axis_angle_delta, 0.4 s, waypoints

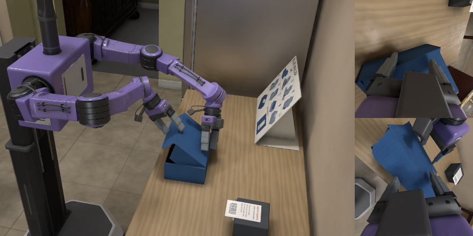R 517 3 160, 60 2 -80, 74 -39 55, 82. L 665 8 95, 5 -51 -86, -29 -83 48, 84. Base. Camera 780 -1257 1031, -16 83 -54, 98 21 3

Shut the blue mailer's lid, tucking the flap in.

right position: 1.9 -0.5 -3.5; rotation: 0.32 0.75 -0.58 12.0; gripper: 8.2
left position: -0.2 -0.2 -0.2; rotation: -0.16 0.97 0.20 0.6; gripper: 8.4
base: -0.1 0.0 0.0
